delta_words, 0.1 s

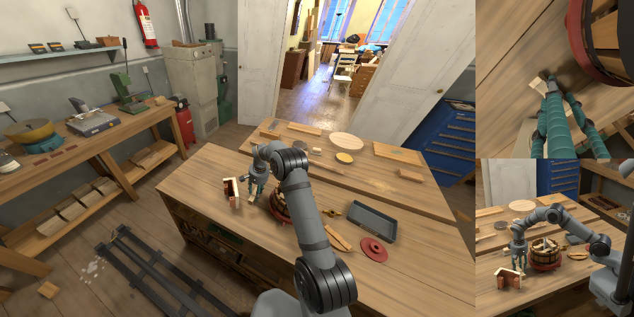R 102 732 539, 0 100 1, 88 0 -48, 53. Base. Camera 761, 0 66 75, 100 0 0

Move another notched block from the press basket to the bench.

R right 0 tipaway 0 open 5
